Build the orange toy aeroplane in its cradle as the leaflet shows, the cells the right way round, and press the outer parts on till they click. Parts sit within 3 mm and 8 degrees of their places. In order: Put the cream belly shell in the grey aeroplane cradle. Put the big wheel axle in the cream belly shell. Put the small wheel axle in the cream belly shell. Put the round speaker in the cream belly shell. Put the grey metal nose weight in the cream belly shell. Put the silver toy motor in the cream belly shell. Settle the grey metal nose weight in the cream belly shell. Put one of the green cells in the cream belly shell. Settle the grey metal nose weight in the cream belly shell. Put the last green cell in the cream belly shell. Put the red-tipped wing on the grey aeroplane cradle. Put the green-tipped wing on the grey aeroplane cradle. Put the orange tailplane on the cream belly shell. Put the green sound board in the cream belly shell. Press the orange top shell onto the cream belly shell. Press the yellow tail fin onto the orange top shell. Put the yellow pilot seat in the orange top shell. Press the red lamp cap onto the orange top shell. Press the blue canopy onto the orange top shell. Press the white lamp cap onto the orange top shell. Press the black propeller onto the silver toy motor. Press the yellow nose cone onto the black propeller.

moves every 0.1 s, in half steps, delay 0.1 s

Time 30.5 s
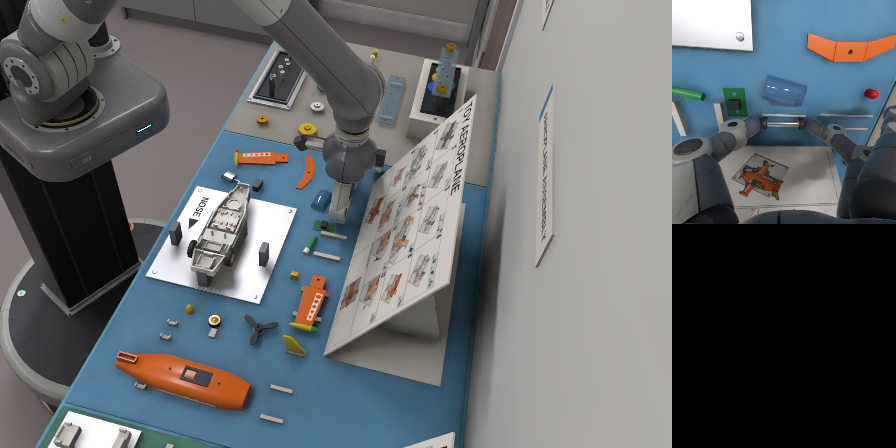C548 R519721458501600506522494597061t500457668i530625657m500541670r470625657e444586456

hold
R500488500
R498470499
R494448498498500492500
R488440500495500485500
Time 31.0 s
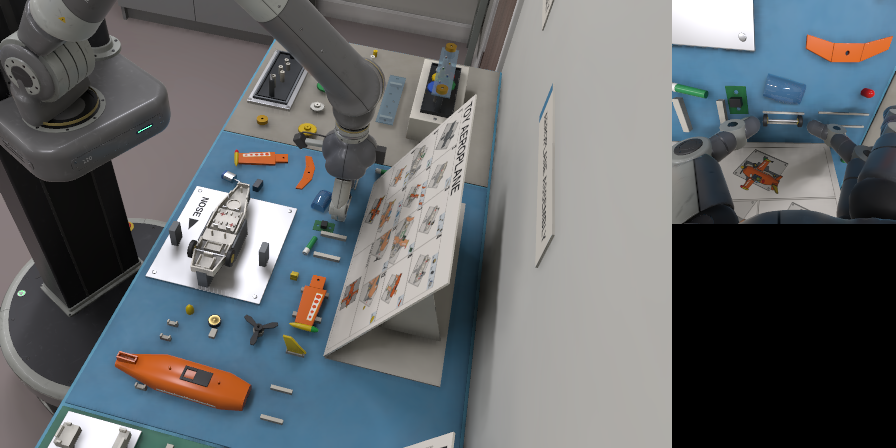C548 R519718458502600506521494597062t500456668i530625657m500541670r470625657e442585456

R486466503491500480500
R491502503491502477500
R498522503495502482500
R501524503496500488500
R500516500
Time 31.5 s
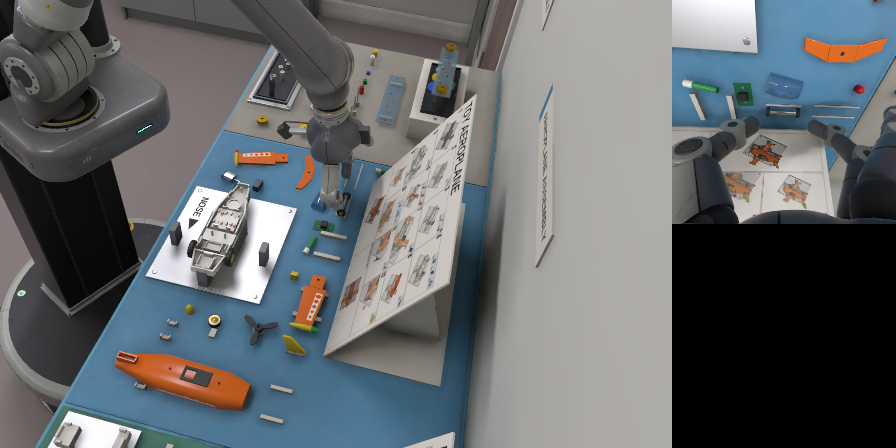C548 R517712459519598500521496598062t500456668i530625657m500541670r470625657e432577461

hold
hold
R499510502497504493500
R499520502493508488500
R501524503
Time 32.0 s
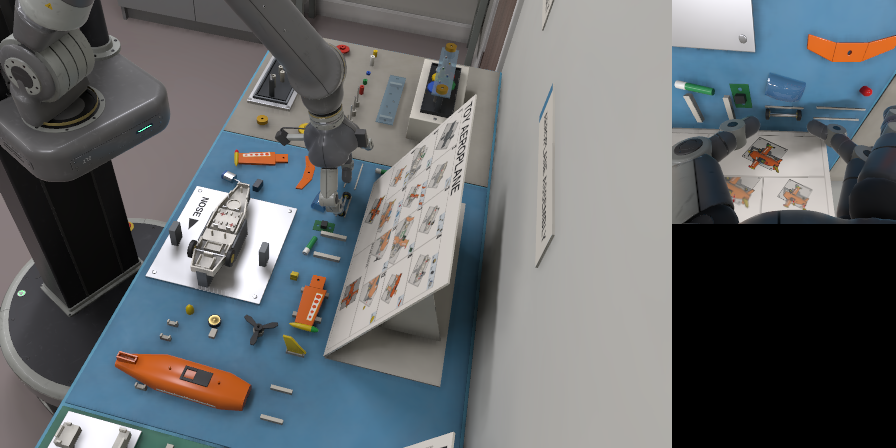C548 R517715459523597498522497597062t500456668i530625657m500541670r470625657e432577462

R504524501
R506520499
R504512501
hold
hold
